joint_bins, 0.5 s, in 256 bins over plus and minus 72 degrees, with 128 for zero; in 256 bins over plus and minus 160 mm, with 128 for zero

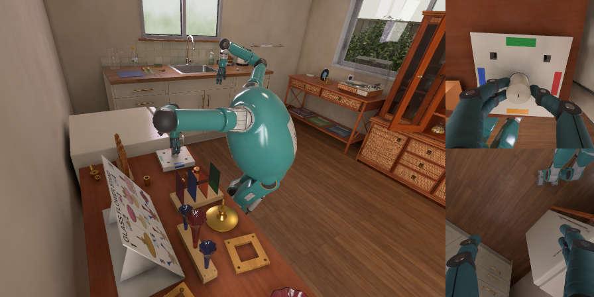R joints 101 119 -45 115 123 -111 -58, 324 -414 330, 0 0 -100, 0 100 0, 126, tips 0 -75 146, 12 74 147, -12 74 147. L joints 106 76 -85 127 -88 78 26, 403 203 68, -2 2 -100, 66 -75 -3, 30, tips 0 24 146, 12 -23 147, -12 -24 147. Torso joints 405. Base. Camera -101 1186 737, 20 -84 -51, -96 -27 8

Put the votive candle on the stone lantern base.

128 128 128 128 128 128 128 255 128 128 128 128 128 128 128 128 128 127 128 128 128 127 128 128 32 128 134 130 128 121 131 128 124 129 128 128 128 128
